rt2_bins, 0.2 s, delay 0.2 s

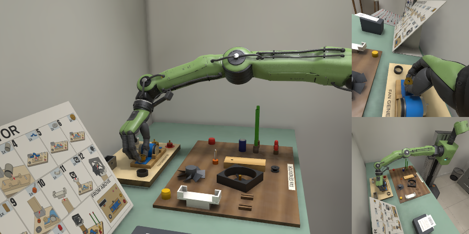R 340 -732 58, 5 22 -97, 97 -23 0, 15, tips 15 32 124, 24 63 125, 6 60 124, -10 43 56. Base. Camera 1083 -176 428, -83 -48 -27, -49 87 -3

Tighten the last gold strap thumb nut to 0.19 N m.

0 127 128 127 144 122 109 255 128 128 128 128 128 128 128 128 128 128 128 128 128 128 128
